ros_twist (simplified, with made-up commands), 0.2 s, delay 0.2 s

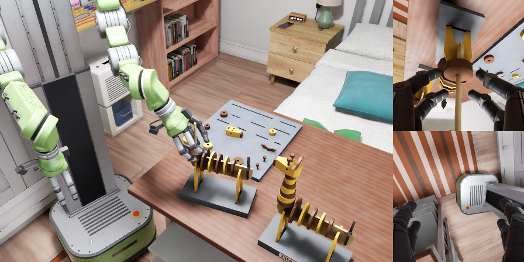R 387 -194 93, -23 0 -97, -97 1 23, 126, tips 18 -74 147, 18 74 147, -18 74 147, -18 -74 147. L 630 169 185, 42 39 -82, -68 73 0, 54, tips 18 34 147, 18 -35 147, -18 -24 144, -18 24 144. Base. Camera 1234 -314 855, -62 48 -62, 63 77 -3

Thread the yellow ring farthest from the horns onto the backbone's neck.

right_twist: {linear: {x: 0.000, y: 0.000, z: 0.000}, angular: {x: 0.00, y: 0.00, z: 0.00}}
right_gripper: {position: 0.126}
right_thumb: {thumb_x: 0.000, thumb_y: 0.000, thumb_z: 0.000}
right_index: {index_x: 0.000, index_y: 0.000, index_z: 0.000}
right_middle: {middle_x: 0.000, middle_y: 0.000, middle_z: 0.000}
right_ring: {ring_x: 0.000, ring_y: 0.000, ring_z: 0.000}
left_twist: {linear: {x: -0.001, y: -0.001, z: 0.024}, angular: {x: 0.00, y: 0.00, z: 0.00}}
left_gripper: {position: 0.057}
left_thumb: {thumb_x: 0.000, thumb_y: 0.000, thumb_z: 0.000}
left_index: {index_x: 0.000, index_y: 0.000, index_z: 0.000}
left_middle: {middle_x: 0.000, middle_y: 0.000, middle_z: 0.000}
left_ring: {ring_x: 0.000, ring_y: 0.000, ring_z: 0.000}
cmd_vel: {linear: {x: 0.000, y: 0.000}, angular: {z: 0.00}}
